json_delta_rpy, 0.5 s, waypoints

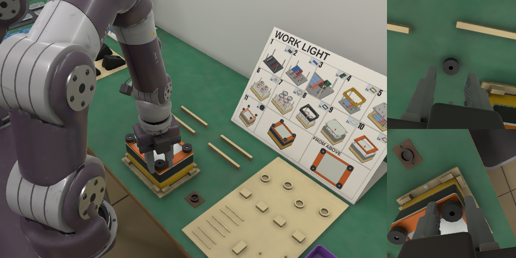R 317 -54 896, 1 0 -100, -95 31 0, 34. L 445 154 856, 1 1 -100, 1 -100 -1, 38. Base. Camera -6 -555 1543, 48 56 -67, 76 -65 0

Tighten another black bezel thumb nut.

{"right": {"position": {"x": -0.3, "y": -0.6, "z": 0.6}, "rotation": {"roll": -0.3, "pitch": -0.1, "yaw": 69.5}}, "left": {"position": {"x": -0.2, "y": 0.2, "z": 0.0}}, "base": {"forward": 0.2, "left": 0.0, "turn_left": 0.0}}
